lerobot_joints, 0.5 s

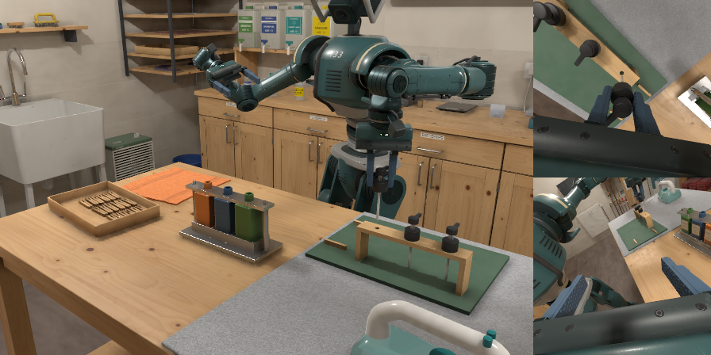R joints 52 32 -31 101 -57 87 -36, 393 -53 316, -36 88 -32, 93 31 -22, 110. L joints 65 101 -61 89 -85 94 49, 307 611 207, 0 0 -100, 86 -51 0, 31. Torso joints 477. Base. Camera 883 1449 565, -33 -88 -33, -93 36 -1
{"right_j1.pos": 51.6, "right_j2.pos": 31.9, "right_j3.pos": -30.6, "right_j4.pos": 101.0, "right_j5.pos": -57.5, "right_j6.pos": 87.2, "right_j7.pos": -36.4, "right_grip.pos": 100, "left_j1.pos": 64.9, "left_j2.pos": 101.0, "left_j3.pos": -61.2, "left_j4.pos": 89.2, "left_j5.pos": -85.4, "left_j6.pos": 93.9, "left_j7.pos": 48.7, "left_grip.pos": 28, "t1.pos": 477.4, "forward.pos": 0.0, "left.pos": 0.0, "turn_left.pos": 0.0}

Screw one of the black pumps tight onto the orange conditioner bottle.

{"right_j1.pos": 51.6, "right_j2.pos": 31.9, "right_j3.pos": -30.6, "right_j4.pos": 100.9, "right_j5.pos": -57.5, "right_j6.pos": 87.3, "right_j7.pos": -36.4, "right_grip.pos": 100, "left_j1.pos": 65.0, "left_j2.pos": 99.3, "left_j3.pos": -59.6, "left_j4.pos": 89.7, "left_j5.pos": -86.2, "left_j6.pos": 95.5, "left_j7.pos": 50.8, "left_grip.pos": 20, "t1.pos": 477.5, "forward.pos": 0.2, "left.pos": -0.2, "turn_left.pos": 0.0}
